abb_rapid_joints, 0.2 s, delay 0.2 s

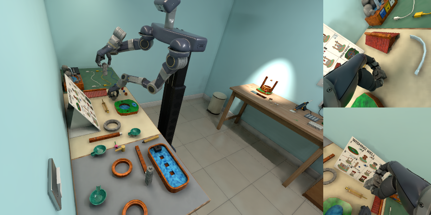R joints 40 73 -62 125 51 -111 63, 424 -141 386, 0 -1 -100, 100 -1 0, 28, tips 17 24 124, 24 67 125, 6 67 125, -10 42 57, -22 41 52. L joints -78 37 17 43 -39 -52 51, 326 -291 33, 0 0 -100, -88 47 0, 27, tips 15 -25 124, 24 -67 125, 6 -67 125, -10 -40 62, -21 -39 55. Torso joints 690. Base. Camera 663 944 789, -49 -68 -55, -85 50 14
T_ROB_R: MoveAbsJ [39.6,72.8,-61.8,124.7,51.0,-111.1,62.6], vmax, fine, tool0;
T_ROB_R: g_MoveTo 27.8;
T_ROB_R: Set_thumb [16.6,23.9,123.9];
T_ROB_R: Set_index [23.8,66.7,125.3];
T_ROB_R: Set_middle [6.2,66.7,125.2];
T_ROB_R: Set_ring [-9.7,42.2,57.5];
T_ROB_R: Set_little [-21.7,41.1,52.1];
T_ROB_L: MoveAbsJ [-78.3,36.8,17.2,43.4,-38.7,-52.2,50.7], vmax, fine, tool0;
T_ROB_L: g_MoveTo 27.3;
T_ROB_L: Set_thumb [15.2,-24.7,124.2];
T_ROB_L: Set_index [23.7,-67.1,125.4];
T_ROB_L: Set_middle [6.4,-67.0,125.4];
T_ROB_L: Set_ring [-9.8,-40.3,61.5];
T_ROB_L: Set_little [-21.3,-39.4,55.5];
Set_torso [689.9];
Set_base [0.0,0.0,0.0];

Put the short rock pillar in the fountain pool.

T_ROB_R: MoveAbsJ [39.6,72.8,-61.8,124.7,51.1,-111.2,62.7], vmax, fine, tool0;
T_ROB_R: g_MoveTo 12.8;
T_ROB_R: Set_thumb [16.5,30.3,122.8];
T_ROB_R: Set_index [23.7,63.1,124.5];
T_ROB_R: Set_middle [6.0,63.2,124.0];
T_ROB_R: Set_ring [-9.8,41.5,57.4];
T_ROB_R: Set_little [-21.0,40.3,52.6];
T_ROB_L: MoveAbsJ [-79.0,36.5,17.3,48.8,-36.7,-56.5,47.5], vmax, fine, tool0;
T_ROB_L: g_MoveTo 12.7;
T_ROB_L: Set_thumb [16.1,-32.5,122.5];
T_ROB_L: Set_index [23.1,-62.5,124.4];
T_ROB_L: Set_middle [6.3,-63.7,124.1];
T_ROB_L: Set_ring [-9.8,-41.3,58.1];
T_ROB_L: Set_little [-21.3,-40.6,53.2];
Set_base [0.0,-0.1,0.0];
